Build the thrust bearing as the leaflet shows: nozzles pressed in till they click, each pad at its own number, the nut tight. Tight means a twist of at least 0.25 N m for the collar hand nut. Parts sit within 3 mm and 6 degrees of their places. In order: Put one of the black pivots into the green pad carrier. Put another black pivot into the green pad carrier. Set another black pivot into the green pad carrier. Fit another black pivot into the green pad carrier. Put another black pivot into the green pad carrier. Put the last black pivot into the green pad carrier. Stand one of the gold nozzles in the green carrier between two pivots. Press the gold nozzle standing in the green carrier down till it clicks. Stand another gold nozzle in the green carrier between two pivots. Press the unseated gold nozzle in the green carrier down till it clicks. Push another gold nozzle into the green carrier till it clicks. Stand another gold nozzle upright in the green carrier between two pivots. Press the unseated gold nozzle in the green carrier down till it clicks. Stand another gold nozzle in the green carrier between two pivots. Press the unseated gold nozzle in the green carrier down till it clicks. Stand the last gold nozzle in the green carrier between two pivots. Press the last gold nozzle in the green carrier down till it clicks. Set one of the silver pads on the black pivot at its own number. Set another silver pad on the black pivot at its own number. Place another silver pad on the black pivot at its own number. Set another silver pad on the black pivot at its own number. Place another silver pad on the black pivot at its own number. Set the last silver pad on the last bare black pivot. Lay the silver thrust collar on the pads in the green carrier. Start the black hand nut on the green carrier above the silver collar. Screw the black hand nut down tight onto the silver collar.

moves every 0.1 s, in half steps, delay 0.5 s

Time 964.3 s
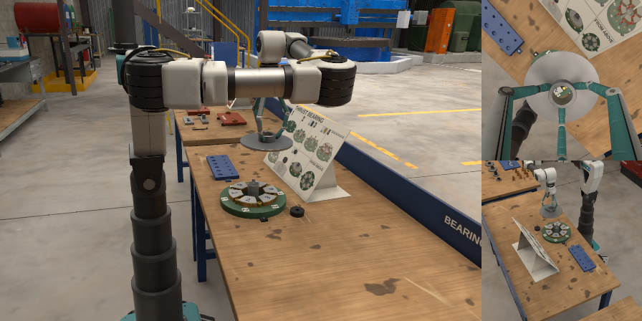C522 R521594533500600500559500419051t500469698i528517699m473516699e550533451

Re498516498
R494500501502498500500
R496490501
hold
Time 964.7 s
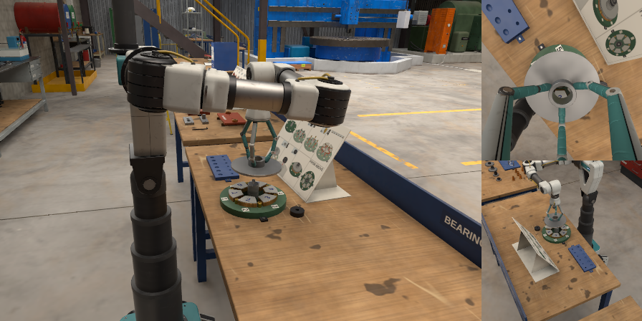C522 R514617535499600500571500430051t500469698i529517699m473516699e549546453

hold
R496500503500500498500
R496514503498500498500
R495526503
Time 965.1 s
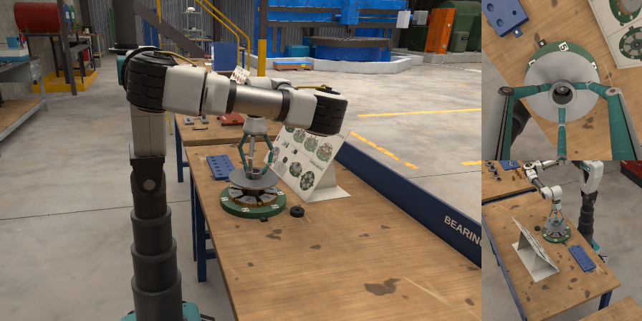C522 R513626535499600500574500432051t500469698i529517699m473516699e548551454

R495528503498500498500
R495528503
R496530501
R496532501
